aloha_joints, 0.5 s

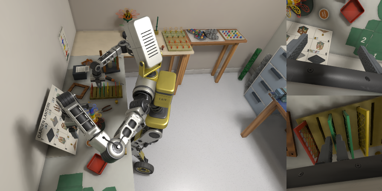R joints 82 33 -94 95 83 -83 -46, 455 -123 875, -1 0 -100, -95 -32 1, 10. L joints 143 79 -113 107 -71 115 -130, 335 396 1139, 0 0 -100, -33 94 0, 110. Torso joints 409. Base. Camera -47 785 1925, 9 -65 -76, -98 -20 5
[2.504, 1.371, -1.972, 1.864, -1.239, 2.005, -2.272, 1.00, 1.427, 0.573, -1.634, 1.656, 1.441, -1.446, -0.800, 0.09, 0.409, 0.000, 0.000, 0.000]

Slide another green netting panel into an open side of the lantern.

[2.504, 1.371, -1.972, 1.864, -1.239, 2.005, -2.272, 1.00, 1.456, 0.579, -1.613, 1.672, 1.469, -1.482, -0.796, 0.00, 0.409, 0.000, 0.000, 0.000]
